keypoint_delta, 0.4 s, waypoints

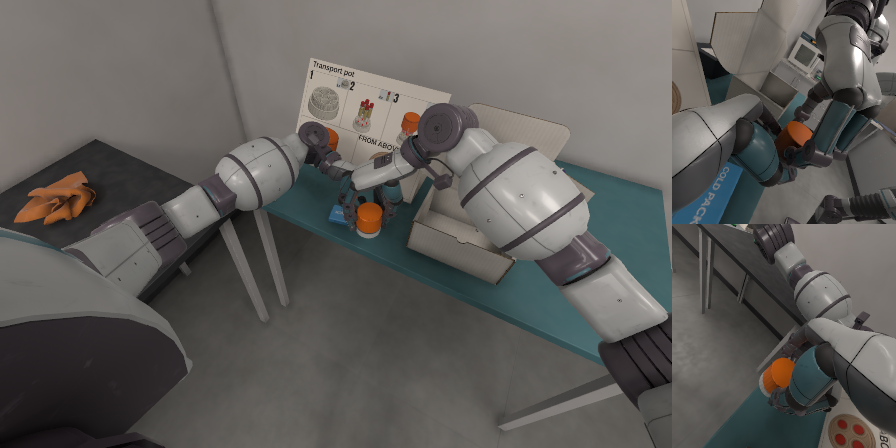R 76 542 479, 0 100 -1, -98 0 19, 49, tips 21 22 153, 34 91 155, 9 91 154. L 76 585 488, 10 48 -87, -99 -1 -12, 30, tips 22 -23 153, 23 -93 155, 9 -54 85. Base. Head 29 50. Camera 673, 0 77 64, 100 0 0

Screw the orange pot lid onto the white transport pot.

R500499498474500479528501524t503535491i498481496m499483495 L461499488589501511552501531t503466491i504535490m500500495 B500500500
